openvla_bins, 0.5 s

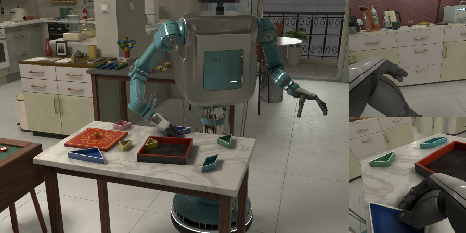R 4 73 1810, 62 48 62, 43 45 -78, 0, tips 15 40 124, 24 54 125, 6 55 125. L 637 -13 1772, 6 94 -33, -99 11 12, 96, tips 15 12 123, 21 -106 124, 4 -106 125. Base. Camera 668, -1 -95 -32

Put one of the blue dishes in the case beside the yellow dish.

128 104 119 128 128 128 1 129 130 128 128 127 128 127 127 127 128 128 128 128 128 128 255 128 128 128 128 128 128 128 128 128 128 128 128
